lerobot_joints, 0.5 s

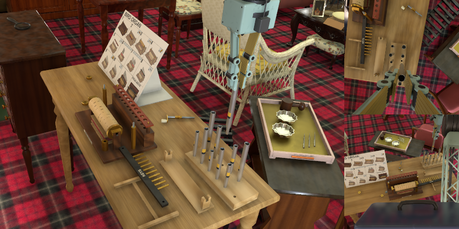R joints 19 48 61 0 71 -110, 952 -317 1135, 0 0 -100, 100 1 0, 16. Torso joints 154. Camera 295 -1013 1648, 44 69 -57, 86 -50 7
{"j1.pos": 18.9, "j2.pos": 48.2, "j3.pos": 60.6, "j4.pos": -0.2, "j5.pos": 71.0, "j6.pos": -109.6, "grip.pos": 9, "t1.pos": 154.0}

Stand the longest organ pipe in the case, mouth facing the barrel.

{"j1.pos": 13.8, "j2.pos": 40.9, "j3.pos": 69.4, "j4.pos": -0.2, "j5.pos": 69.8, "j6.pos": -104.6, "grip.pos": 7, "t1.pos": 154.0}
